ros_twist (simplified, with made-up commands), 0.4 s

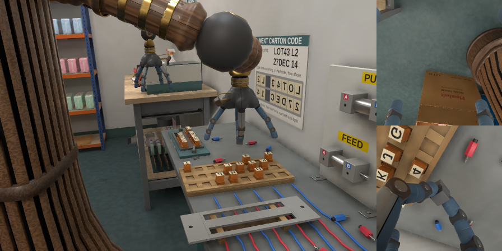R 588 94 927, 0 -1 -100, 9 100 -1, 15, tips 0 -16 179, 118 0 176, 1 19 179, -120 0 175. L 211 744 1022, 0 0 -100, 93 -38 0, 195, tips 0 110 179, 110 0 179, 0 -110 179, -110 0 179. Base. Camera 413 -862 1271, -1 96 -30, 100 -1 -5

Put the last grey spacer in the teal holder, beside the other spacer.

right_twist: {linear: {x: -0.180, y: 0.213, z: 0.002}, angular: {x: 0.00, y: -0.01, z: -0.85}}
right_gripper: {position: 0.000}
right_thumb: {thumb_x: 0.000, thumb_y: 0.000, thumb_z: 0.000}
right_index: {index_x: -0.004, index_y: 0.000, index_z: 0.003}
right_middle: {middle_x: 0.000, middle_y: 0.000, middle_z: 0.000}
right_ring: {ring_x: 0.011, ring_y: 0.000, ring_z: 0.002}
left_twist: {linear: {x: 0.000, y: 0.000, z: 0.000}, angular: {x: 0.00, y: 0.00, z: 0.00}}
left_gripper: {position: 0.195}
left_thumb: {thumb_x: 0.000, thumb_y: 0.000, thumb_z: 0.000}
left_index: {index_x: 0.000, index_y: 0.000, index_z: 0.000}
left_middle: {middle_x: 0.000, middle_y: 0.000, middle_z: 0.000}
left_ring: {ring_x: 0.000, ring_y: 0.000, ring_z: 0.000}
cmd_vel: {linear: {x: 0.000, y: 0.000}, angular: {z: 0.000}}
